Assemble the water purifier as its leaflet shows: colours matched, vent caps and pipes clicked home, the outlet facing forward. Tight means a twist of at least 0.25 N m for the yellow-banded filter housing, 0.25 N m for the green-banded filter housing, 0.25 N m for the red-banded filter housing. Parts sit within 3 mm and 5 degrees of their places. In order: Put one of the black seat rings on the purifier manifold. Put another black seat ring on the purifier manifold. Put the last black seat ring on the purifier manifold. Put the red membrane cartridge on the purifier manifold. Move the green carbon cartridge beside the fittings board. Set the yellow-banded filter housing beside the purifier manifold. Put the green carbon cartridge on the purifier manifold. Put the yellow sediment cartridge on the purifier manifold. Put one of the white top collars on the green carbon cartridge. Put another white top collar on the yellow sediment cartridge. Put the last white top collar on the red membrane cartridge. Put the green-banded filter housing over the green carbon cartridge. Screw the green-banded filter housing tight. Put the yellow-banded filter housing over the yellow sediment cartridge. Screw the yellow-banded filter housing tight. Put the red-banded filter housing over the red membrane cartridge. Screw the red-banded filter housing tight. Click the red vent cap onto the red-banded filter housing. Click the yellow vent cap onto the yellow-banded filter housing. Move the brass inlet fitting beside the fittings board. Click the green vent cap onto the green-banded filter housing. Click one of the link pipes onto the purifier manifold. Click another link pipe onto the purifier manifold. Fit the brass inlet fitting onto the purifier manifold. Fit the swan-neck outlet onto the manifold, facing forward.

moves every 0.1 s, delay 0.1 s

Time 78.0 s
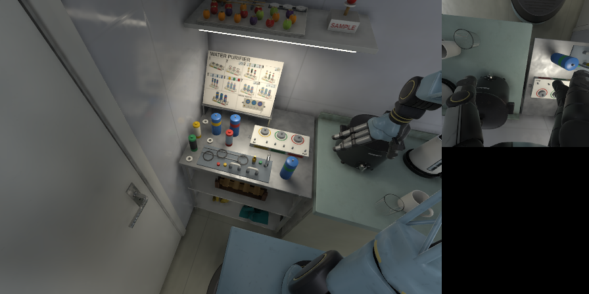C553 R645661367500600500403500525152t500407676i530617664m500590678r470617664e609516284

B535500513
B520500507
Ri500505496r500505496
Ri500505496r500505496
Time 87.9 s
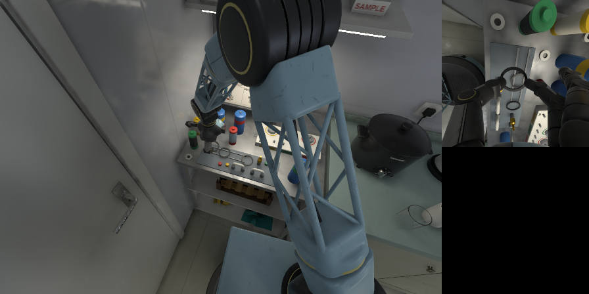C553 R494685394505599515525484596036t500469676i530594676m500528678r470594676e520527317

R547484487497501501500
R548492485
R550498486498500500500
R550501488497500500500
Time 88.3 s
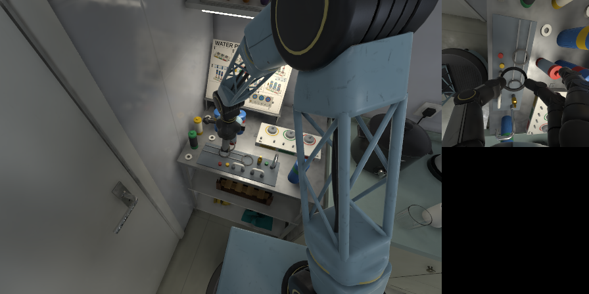C553 R513678388504599512526487596036t500469676i530594676m500528678r470594676e535519311

R551502491497500500500
R552503495497500500500
R552503501
R551503508498500501500
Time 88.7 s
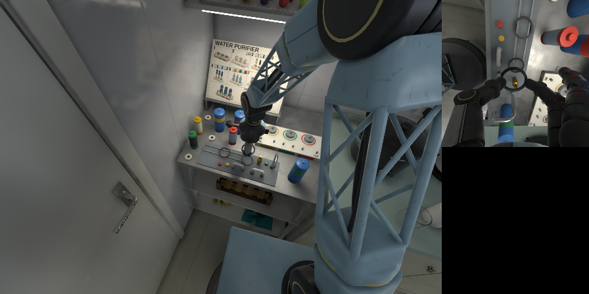C553 R535678384503600509525491596036t500469676i530594676m500528678r470594676e547516311

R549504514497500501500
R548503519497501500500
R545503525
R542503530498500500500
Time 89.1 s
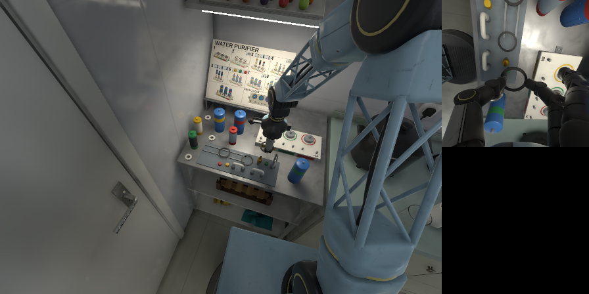C553 R557680390502600505525495597036t500469676i530594676m500528678r470594676e559519316

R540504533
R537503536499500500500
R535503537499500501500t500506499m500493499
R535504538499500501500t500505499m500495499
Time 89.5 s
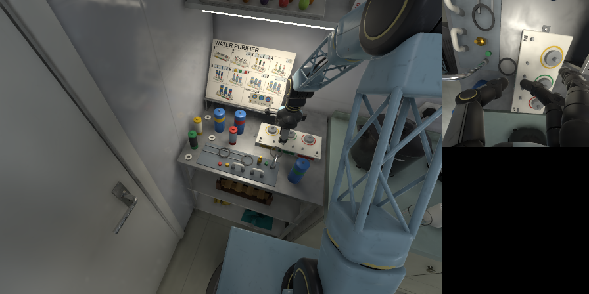C553 R575681404502600502525497597021t500475674i530594676m500519675r470594676e568526326

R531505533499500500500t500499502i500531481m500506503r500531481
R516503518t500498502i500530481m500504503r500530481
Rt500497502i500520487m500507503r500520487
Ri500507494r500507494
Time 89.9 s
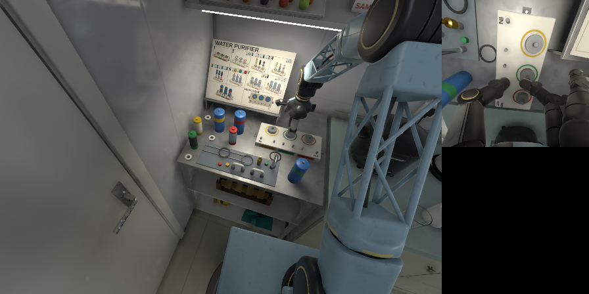C553 R587683417501600500525500597020t500476675i530618663m500520677r470618663e575534334

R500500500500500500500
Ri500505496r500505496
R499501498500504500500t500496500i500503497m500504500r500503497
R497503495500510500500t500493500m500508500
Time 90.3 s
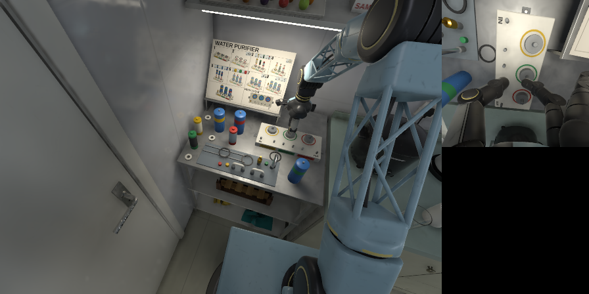C553 R587683417501600500525500597024t500475676i530624658m500523678r470624658e575534334

R495506492500518500500t500490500i500501499m500511500r500501499
R493509490500525500500t500489500m500511500
R492509488500528500500
R492510487500530500500
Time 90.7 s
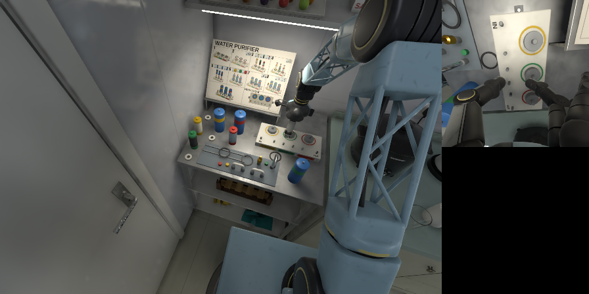C553 R584686414500600500549500587043t500466676i530625657m500533678r470625657e571534334

R492510487501531500500
R491511487500531500500
R491510487500530500500
R491511487500530500500
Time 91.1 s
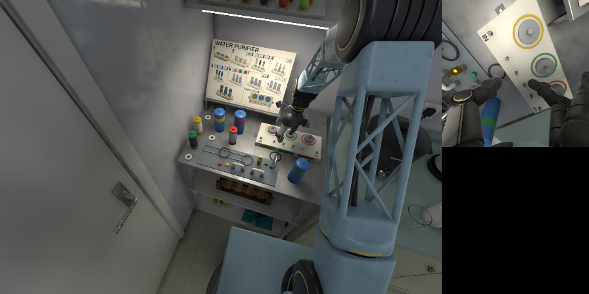C553 R581690408500600500584500555052t500462676i530625657m500537678r470625657e564533335

R492510487500530499500
R491510487500530499500
R491511487500531500500
R492511487500531500500
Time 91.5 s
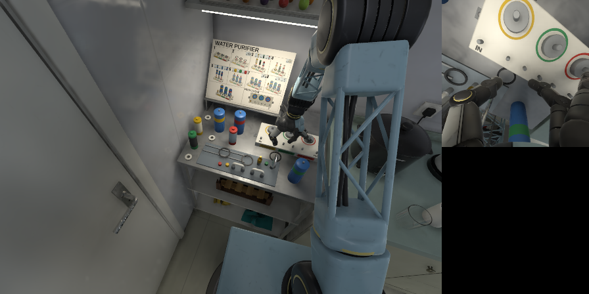C553 R577695403500600500599500511052t500461676i530625657m500537678r470625657e555534335

R492512488500528500500
R492512489500525500500
R495512491500519500500
R497511495500513500500
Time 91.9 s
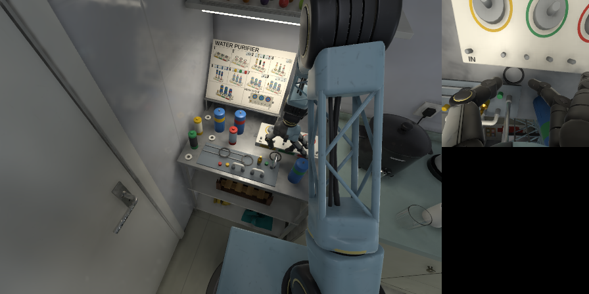C553 R574700397500600500595500467052t500461676i530625657m500537678r470625657e548536337

R498508497500507500500
hold
hold
hold
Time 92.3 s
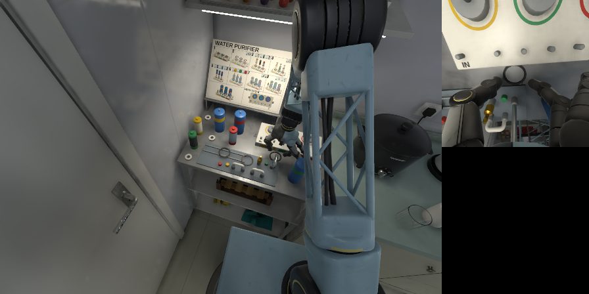C553 R573704396500600500590500455052t500461676i530625657m500537678r470625657e546537338

R500506500
R500513500
R501516500500499500500
R501514500
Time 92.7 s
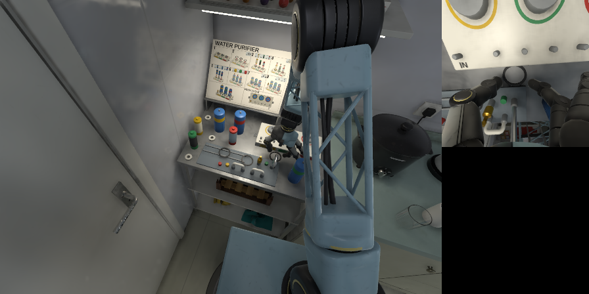C553 R573706396500600500590500456052t500461676i530625657m500537678r470625657e547539340

R501511499
R500508500
R500505500
hold
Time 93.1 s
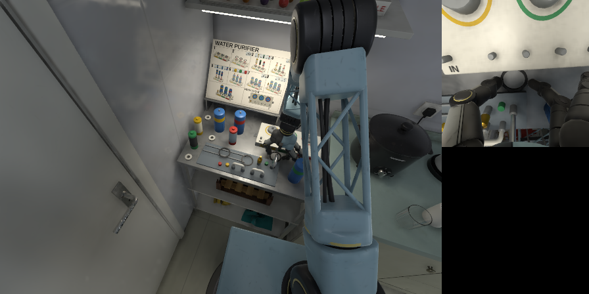C553 R573711396500600500590500457052t500461676i530625657m500537678r470625657e548542343

hold
Rt500504500m500497500
Rt500507500m500493500
Rt500510500m500490500
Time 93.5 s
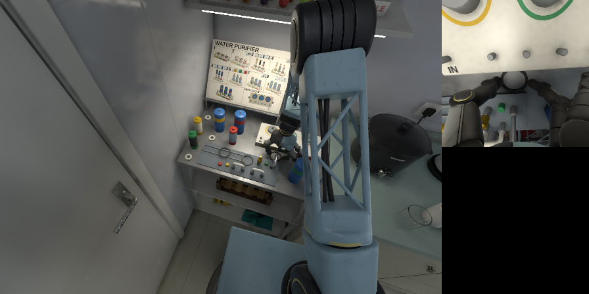C553 R573712396500600500590500457050t500462676i530625657m500536678r470625657e548542343

Rt500511500m500493500
Rt500503499i500499501m500495499r500499501
Rt500506498i500495505m500489497r500495505
R499499500t500507498i500493506m500487497r500493506
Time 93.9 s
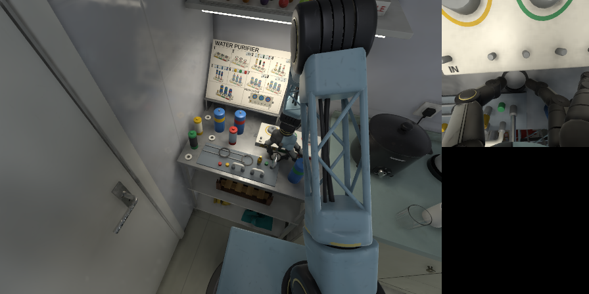C553 R573711396500600500590500457037t500470676i530624657m500531678r470624657e548542343

R499493500i500492506m500487497r500492506
R500492500i500490507r500490507
R500495500i500494505r500494505
Ri500497502r500497502
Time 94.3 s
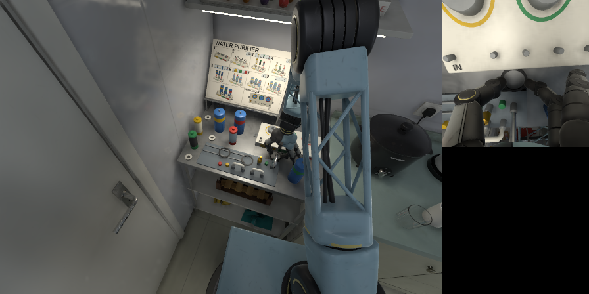C553 R573709396500600500590500457036t500470676i530609669m500528678r470609669e548541342

hold
hold
R501490500i500497502r500497502
R501479501500501500500
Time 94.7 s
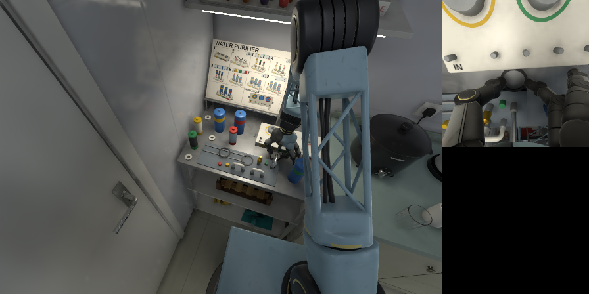C553 R573709396500600500590500457035t500470676i530608670m500528678r470608670e547541341

R503467502500502500500
R505462506500504500500
R509464512499507500500
R514472518499511500500
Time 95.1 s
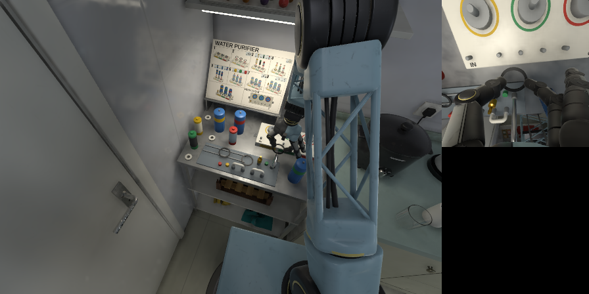C553 R574694398500600501588501452035t500470676i530605672m500528678r470605672e546534334

R520486526500516500500
R525496533500521500500
R529502537500524500500
R529504538500524500500
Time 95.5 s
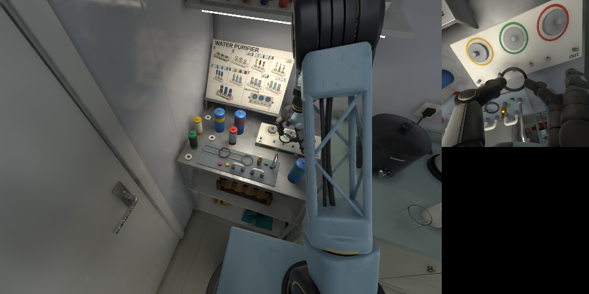C553 R584688410500600500572500430035t500470676i530605672m500528678r470605672e545536336

R526503533500521500500
R522502527500518500500
R514505517501512500500
R507507509501506500500
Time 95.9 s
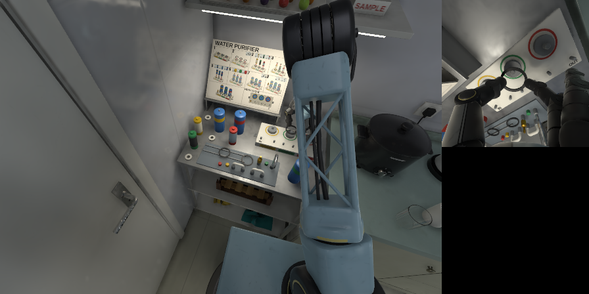C553 R594690423499600499548500412035t500470676i530605672m500528678r470605672e546547347

R502505503
R500501501501500499500
hold
hold
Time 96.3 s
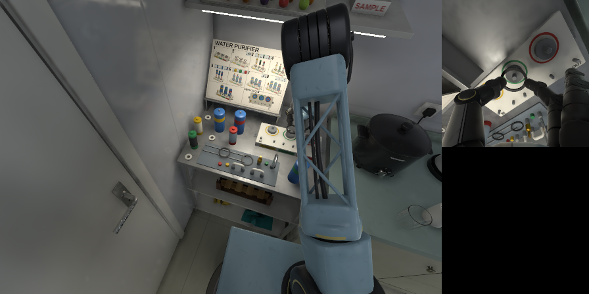C553 R595692425500600500545500411035t500470676i530605672m500528678r470605672e547550349

R501504499
R501509498
R500513499501500500500
R500514500
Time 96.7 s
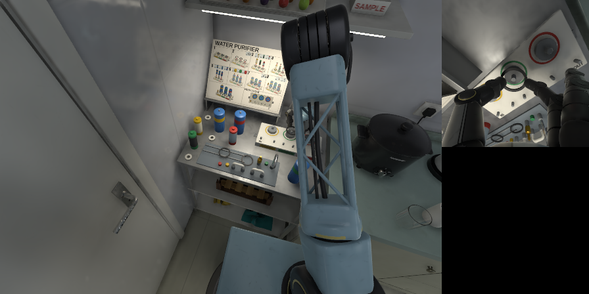C553 R595694424500600500545500411035t500470676i530605672m500528678r470605672e547550349

R500513499
R500510499
R500505500
hold
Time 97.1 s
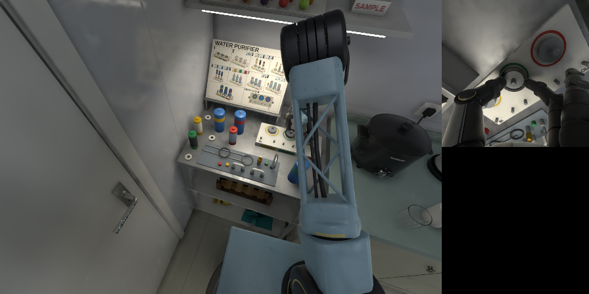C553 R595699424500600501545501411035t500470676i530605672m500528678r470605672e548553351

hold
Ri500501499r500501499
Rt500504499i500505496m500493498r500505496
Rt500497499i500510493m500502499r500510493
Rt500492500i500513491m500508500r500513491
Rt500491500i500514490m500509500r500514490
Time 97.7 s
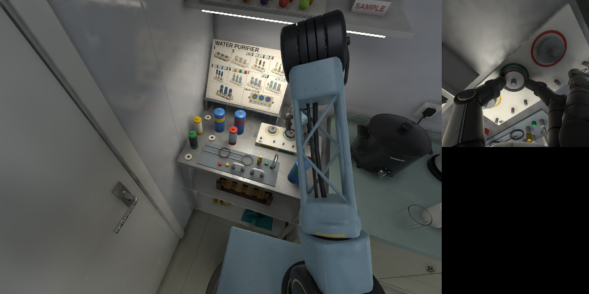C553 R595699424500600501545501411036t500469675i530612667m500528677r470612667e548553351

Ri500510492m500507501r500510492
Rt500497500
Ri500503497r500503497
R501499500i500502498r500502498
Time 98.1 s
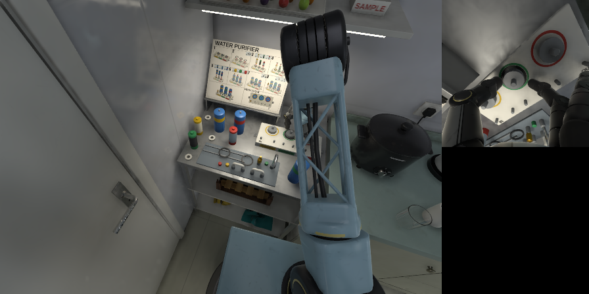C553 R595699424500600501545501411052t500461676i530623658m500537678r470623658e548553351

R501492500
R499484500
R495483498500499500500
R490487496499497500500
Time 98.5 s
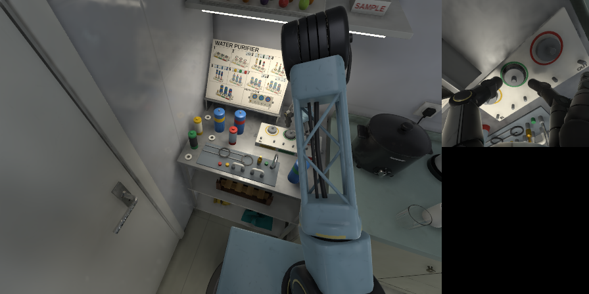C553 R595695424500600501545501411052t500461676i530625657m500537678r470625657e547551350

R479491494499494500500
R467492491500490500500
R458492488500488500500
R453492486500487500500
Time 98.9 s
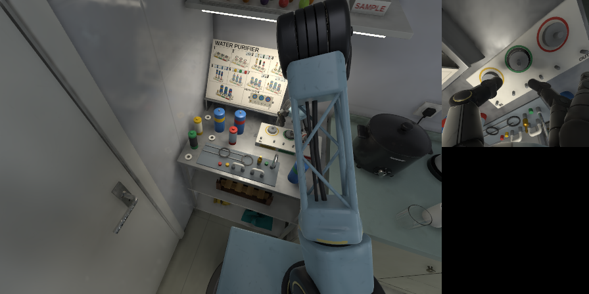C553 R584691421500600501555501416052t500461676i530625657m500537678r470625657e543546345

R451492485500486500500
R451492486500486500500
R452492486499487500500
R452492486499486500500
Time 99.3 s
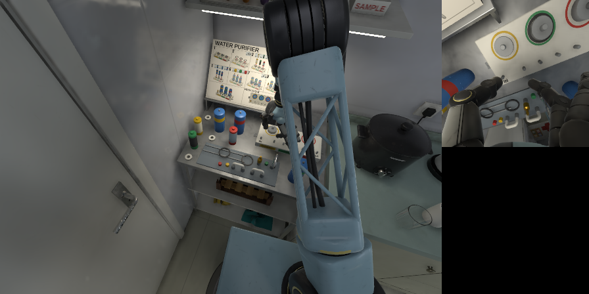C553 R562687415500600501571501430052t500461676i530625657m500537678r470625657e534539337

R451491486500486500500
R452491486500486500500
R451492486499486500500
R451493486499487500500
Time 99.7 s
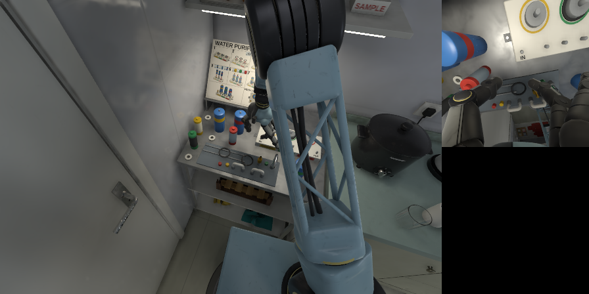C553 R541684408500600501585501447052t500461676i530625657m500537678r470625657e526533328

R451494486500487500500
R452497485500486500500
R454507486499487500500
R458518488499488500500
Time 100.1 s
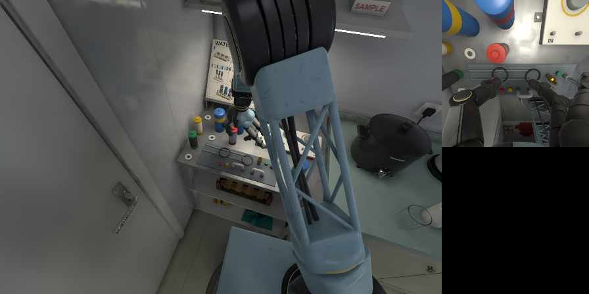C553 R520682402500600501594500465052t500461676i530625657m500537678r470625657e519530321

R469529492500491501500
R480535494500494501500
R491531497
R497522499
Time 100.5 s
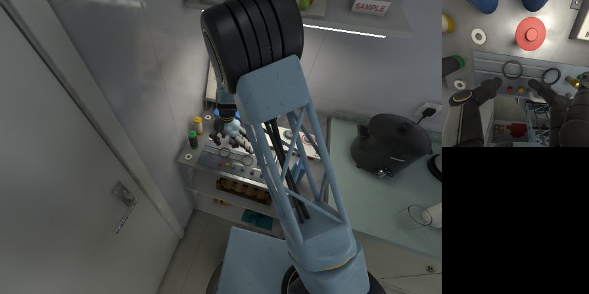C553 R507695398500600500597500477052t500461676i530625657m500537678r470625657e512536323

R500511500
R501503500
hold
hold
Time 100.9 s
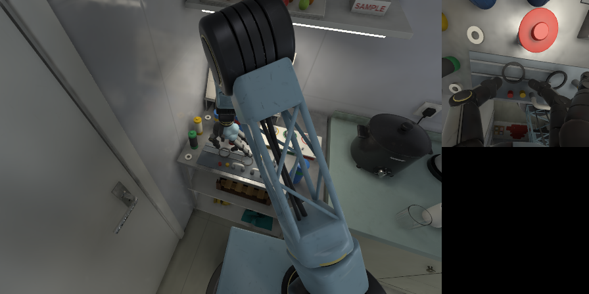C553 R507699398500600500597500477052t500461676i530625657m500537678r470625657e511539327

R500506500
R499513501
R499517502
R500515501
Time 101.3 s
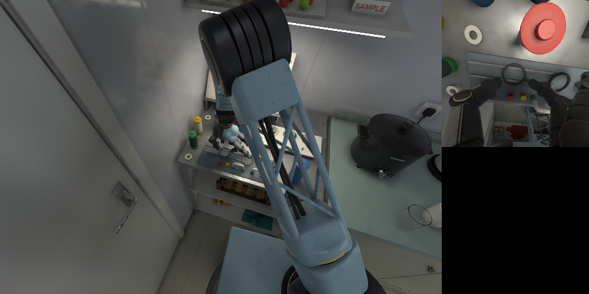C553 R507703398500600500597500477052t500461676i530625657m500537678r470625657e511541328

R501512500
R500509500
R500505500
hold
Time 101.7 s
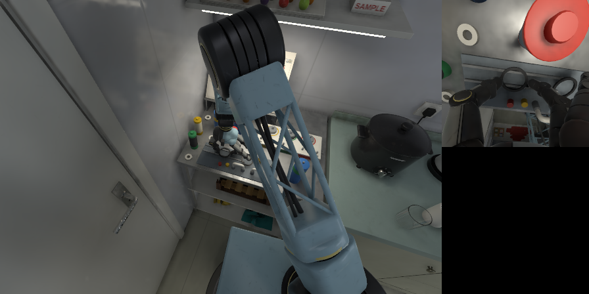C553 R507708399500600500597500477052t500461676i530625657m500537678r470625657e510544331

hold
Rt500503500m500496500
Rt500507500m500493500
Rt500510500m500490500
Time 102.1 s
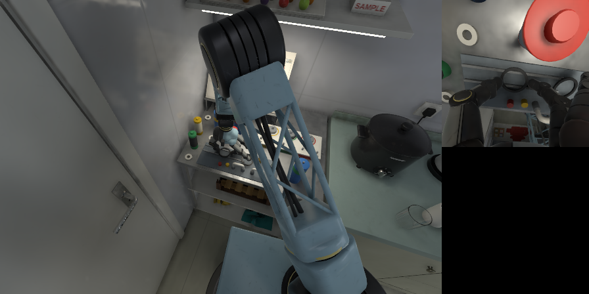C553 R507708399500600501597500477050t500462676i530625657m500536678r470625657e510544332

Rt500512500m500501499
Rt500501500i500499501m500496499r500499501
Rt500504499i500495504m500489498r500495504
R500499500t500503499i500493506m500487498r500493506
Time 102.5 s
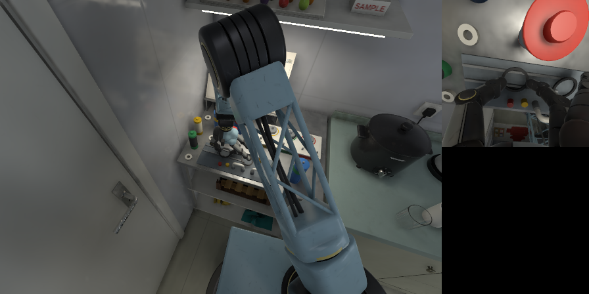C553 R507708399500600501597500477039t500470676i530624657m500532678r470624657e510544332

R500493499i500493506m500487497r500493506
R500492499t500506498i500492506m500488497r500492506
R500495500i500492506r500492506
Ri500492506r500492506
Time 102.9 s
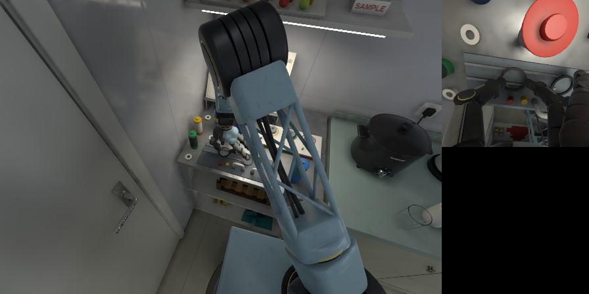C553 R507705399500600501597500477036t500469676i530615665m500528678r470615665e510543330

Ri500492505r500492505
Ri500492505r500492505
R503496500500497500500
R507492501500492500500i500493504r500493504
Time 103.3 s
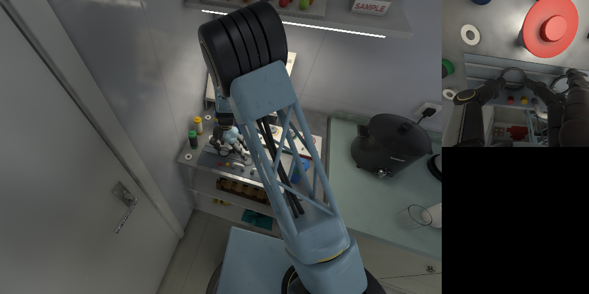C553 R507705399500600500597500477036t500468676i530606671m500528678r470606671e510543330

R514488501500485500500
R520486501500478500500
R524485502500473500500i500497501r500497501
R527485503500469500500
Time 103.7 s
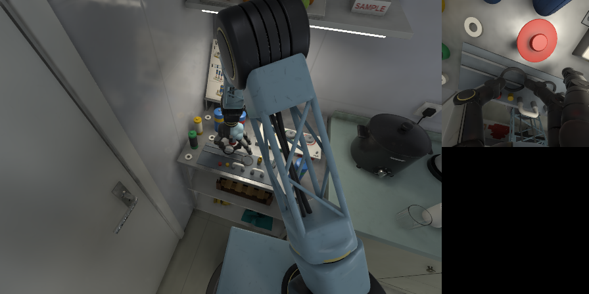C553 R514700399500600501600500504036t500468676i530600674m500528678r470600674e517539330

R528486503500468500500i500497501r500497501
R529487502499468500500i500496501r500496501
R528487503499468500500
R527488504500469500500
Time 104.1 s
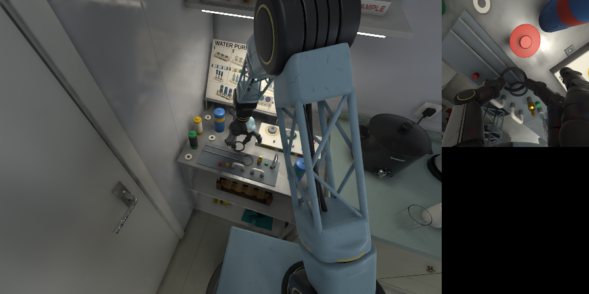C553 R526694401500600501586499551036t500468676i530595676m500528678r470595676e531533330

R527487505500469500500
R526487506499468500500
R525488508499468500500
R525488510500468500500
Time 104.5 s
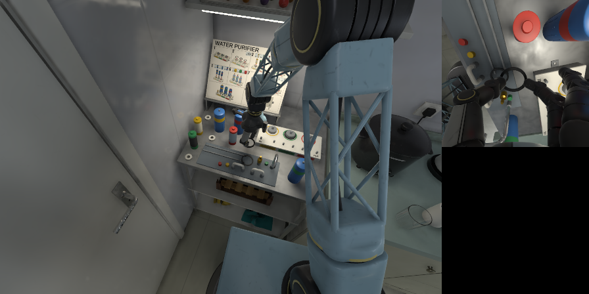C553 R537689403500600501552499586036t500468676i530594676m500528678r470594676e544530330

R524488510500468500500
R523488512500468500500
R522488514500469500500
R521488515500469500500
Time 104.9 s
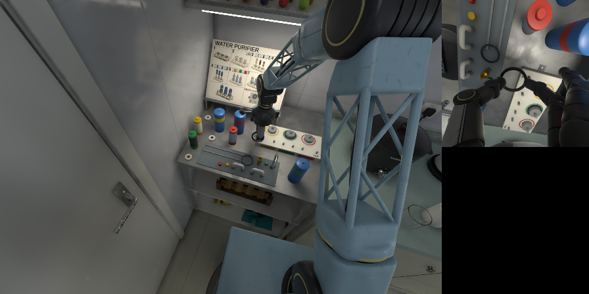C553 R548683408500600501505499600036t500468676i530594676m500528678r470594676e557529330

R521488517500468500500
R520488519500468500500
R519488520500468500500
R518488520500468500500
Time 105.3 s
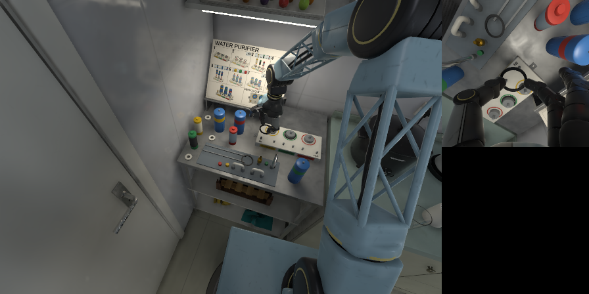C553 R557678416500600501457499590036t500468676i530594676m500528678r470594676e568530331

R518489521500468500500
R518492522500468500500
R518495521500469500500
R517498520500470500500
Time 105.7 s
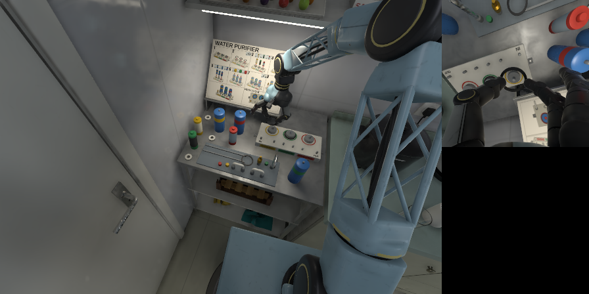C553 R564674425500600501419499559036t500468676i530594676m500528678r470594676e579534333

R515504518500473500500
R512513514501479500500
R507524509501487499500
R503533504
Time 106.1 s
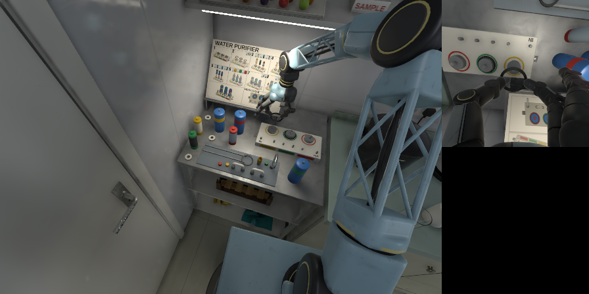C553 R570677432500600501403499526036t500468676i530594676m500528678r470594676e587541338

R500535501
R500528500
R500516499
R500506499
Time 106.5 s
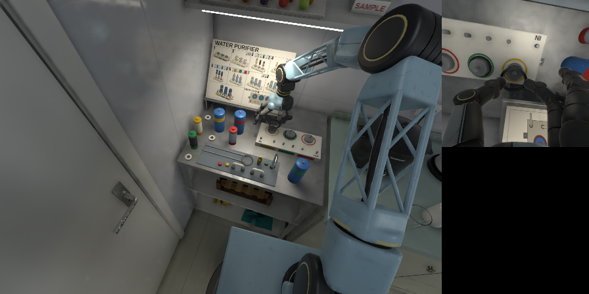C553 R571690433500600501403500524036t500468676i530594676m500528678r470594676e588548344

hold
hold
R499504500500499501500
R498508500499499501500
R499510500
